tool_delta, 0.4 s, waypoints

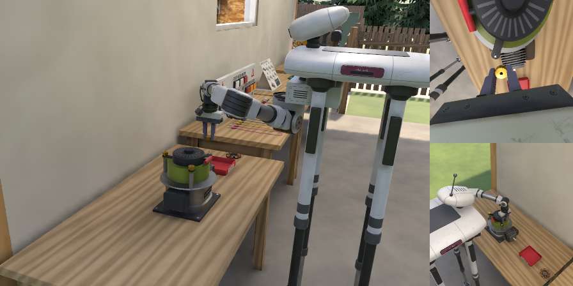R -8 559 1665, -1 100 0, -94 -1 34, 23. Base. Camera 850, 1 33 94, 100 -3 0

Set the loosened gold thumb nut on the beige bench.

R416565524500500598489 B500500500
